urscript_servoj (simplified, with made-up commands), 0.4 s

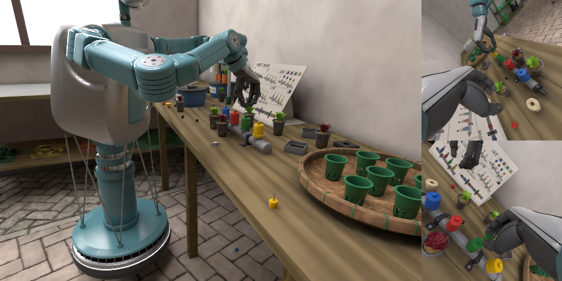R joints 87 32 -64 101 -118 75 -154, 584 -75 902, 0 0 -100, 79 61 0, 11, tips 15 34 124, 23 59 125, 6 60 125. L joints 111 52 -92 99 107 -57 -20, 557 176 924, 0 -1 -100, -44 90 0, 32, tips 15 -24 124, 23 -70 125, 7 -70 125. Torso joints 185. Base. Camera 585 -961 1078, -14 93 -34, 99 15 1
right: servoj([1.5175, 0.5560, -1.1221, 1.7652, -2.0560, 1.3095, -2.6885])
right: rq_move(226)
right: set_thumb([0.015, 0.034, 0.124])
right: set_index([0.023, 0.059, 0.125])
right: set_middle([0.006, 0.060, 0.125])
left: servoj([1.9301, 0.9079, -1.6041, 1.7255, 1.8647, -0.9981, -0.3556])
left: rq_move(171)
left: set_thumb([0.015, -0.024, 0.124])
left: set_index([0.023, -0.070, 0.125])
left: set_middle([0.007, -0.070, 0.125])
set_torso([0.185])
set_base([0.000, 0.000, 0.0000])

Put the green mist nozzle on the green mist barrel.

right: rq_move(255)
right: set_thumb([0.016, 0.043, 0.122])
right: set_index([0.023, 0.055, 0.123])
right: set_middle([0.006, 0.055, 0.123])
left: servoj([1.9623, 0.9658, -1.6500, 1.7634, 1.6818, -0.9488, -0.0366])
left: rq_move(172)
left: set_thumb([0.015, -0.023, 0.124])
set_base([0.000, 0.000, 0.0004])
